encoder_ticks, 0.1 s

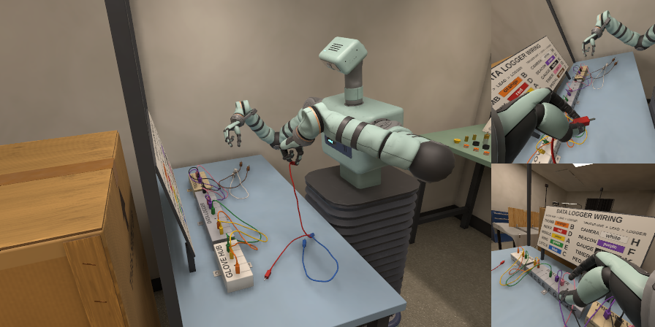R joints 22 44 17 123 110 -97 56, 440 -240 1059, 0 64 -77, 95 25 21, 14, tips 12 21 105, 13 58 106, 5 37 62. L joints 73 89 -41 130 136 -72 43, 357 158 1121, -27 -21 -94, -70 71 4, 1, tips 12 -29 104, 13 -47 105, 5 -37 53. Torso joints 248. Base. Camera 769 1018 1535, -26 -88 -40, -95 30 -5
2298,2545,2246,3449,3303,947,2688,14,12,21,105,13,58,106,5,37,62,2878,3061,1579,3529,3598,1232,2532,1,12,-29,104,13,-47,105,5,-37,53,248,0,0,2048

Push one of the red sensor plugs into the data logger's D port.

2299,2545,2245,3448,3302,947,2688,14,12,21,105,13,58,106,5,37,62,2954,3096,1629,3526,3638,1157,2505,0,15,-46,97,17,-30,97,5,-37,53,248,0,0,2048
